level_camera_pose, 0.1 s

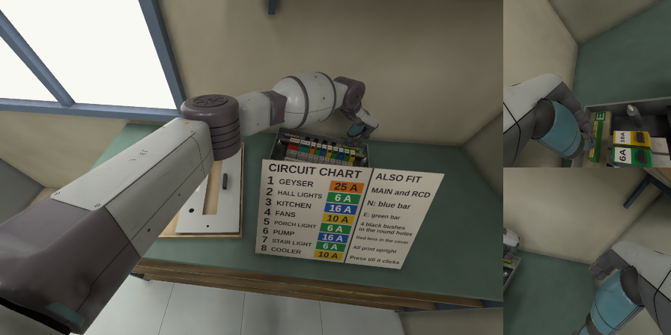R 564 214 245, 0 100 0, 54 0 84, 119, tips 21 -14 152, 30 130 154, 6 130 155. L 409 548 561, 0 100 0, -98 0 -22, 0, tips 22 -48 153, 25 -69 154, 8 -54 92. Base. Head 3 52. Camera 623, 0 79 62, 100 0 0
R641553311500600500554500584119t500500500i500500500m500500500 L602637390500600500402500478000t500500500i500500500m500500500 B500500500 E500500

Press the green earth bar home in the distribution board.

R641554311500600500554500584119 L602637390500600500403500478000t500494498i501506498m500501498
